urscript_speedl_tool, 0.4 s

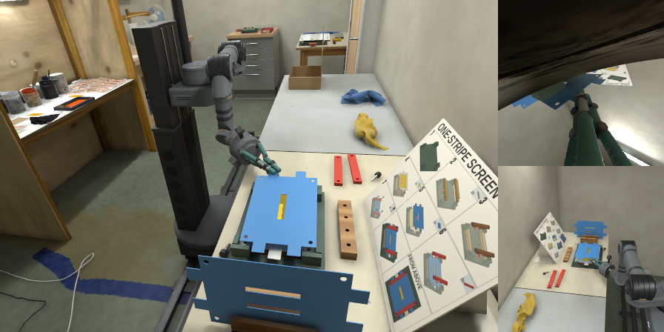R 46 491 766, 54 7 -84, 74 44 51, 5. Base. Camera 572, -4 52 85, 100 7 0

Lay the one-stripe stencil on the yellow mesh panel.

speedl(in_tool([0.034, 0.016, 0.001, 0.01, 0.02, -0.01]), a=5)
rq_move(255)
set_base([0.000, 0.000, 0.000])
